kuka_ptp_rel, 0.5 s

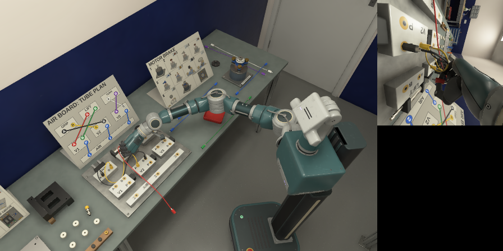R joints 73 45 -78 60 108 -25 -99, 793 -273 924, 79 -21 -58, 26 96 1, 2, tips 17 33 108, 19 55 107, 6 45 63, -10 43 55, -22 42 51. Torso joints 655. Base. Camera 558 528 2100, -7 -61 -79, -99 12 0

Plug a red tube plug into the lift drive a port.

PTP_REL {A1 -1.83, A2 -1.42, A3 2.57, A4 -3.25, A5 2.20, A6 -0.96, A7 -4.70}
GRIP(0.0)
SET_thumb({thumb_x -0.8, thumb_y -2.2, thumb_z 1.3})
SET_index({index_x -0.4, index_y 1.6, index_z 1.1})
